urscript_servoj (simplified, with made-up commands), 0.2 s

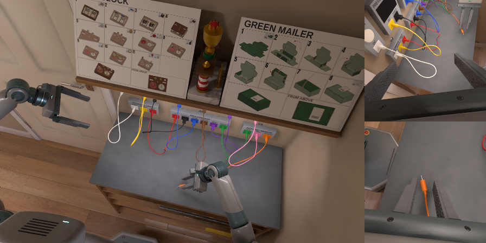R joints 20 44 -28 110 76 -87 -58, 487 -225 46, -4 51 -86, 100 9 0, 35. L joints 60 62 -42 114 102 -70 -22, 590 239 367, 28 -67 -68, -92 -38 0, 128. Torso joints 765. Base. Camera 81 -250 1285, 52 8 -85, 21 -98 4
right: servoj([0.3567, 0.7678, -0.4873, 1.9220, 1.3206, -1.5219, -1.0073])
right: rq_move(185)
left: servoj([1.0446, 1.0806, -0.7355, 1.9867, 1.7846, -1.2273, -0.3808])
left: rq_move(1)
set_torso([0.765])
set_base([0.000, 0.000, 0.0000])

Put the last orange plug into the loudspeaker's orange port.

right: servoj([0.3492, 0.7526, -0.5142, 1.9004, 1.2771, -1.5099, -1.0134])
set_base([0.000, 0.000, -0.0001])
